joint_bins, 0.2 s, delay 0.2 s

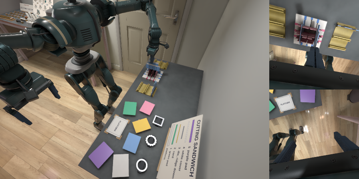R joints 44 113 -35 110 110 -95 6, 281 -506 1131, 0 0 -100, 0 -100 0, 110. L joints 101 36 -113 99 -84 72 -120, 470 157 958, 0 0 -100, 1 -100 0, 1. Torso joints 437. Base. Camera 683 -596 1513, -28 60 -75, 90 43 0

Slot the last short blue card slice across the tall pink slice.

128 128 128 128 128 128 128 255 124 127 127 126 125 125 128 0 128 128 128 128
